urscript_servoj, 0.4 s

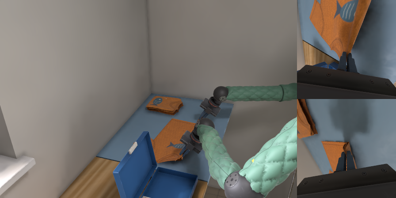R joints -9 33 -8 111 16 -66 -61, 631 -420 64, 51 -8 -85, -85 12 -52, 4. L joints 43 25 -83 100 -164 72 -18, 689 -51 65, 51 -8 -85, -84 13 -52, 4. Torso joints 945. Base. Camera 496 1183 1008, 25 -86 -45, -97 -25 -5
servoj([-0.1545, 0.5845, -0.1445, 1.9317, 0.2788, -1.1585, -1.0625]) # right
rq_move(245) # right
servoj([0.7462, 0.4323, -1.4460, 1.7368, -2.8702, 1.2568, -0.3116]) # left
rq_move(245) # left
set_torso([0.945])
set_base([0.000, 0.000, 0.0000])

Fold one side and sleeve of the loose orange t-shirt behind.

servoj([-0.1820, 0.5796, -0.1411, 1.9349, 0.2593, -1.1269, -1.0566]) # right
rq_move(240) # right
servoj([0.8251, 0.4428, -1.5760, 1.7429, -2.8654, 1.2243, -0.1979]) # left
rq_move(242) # left
set_base([0.000, 0.000, -0.0001])
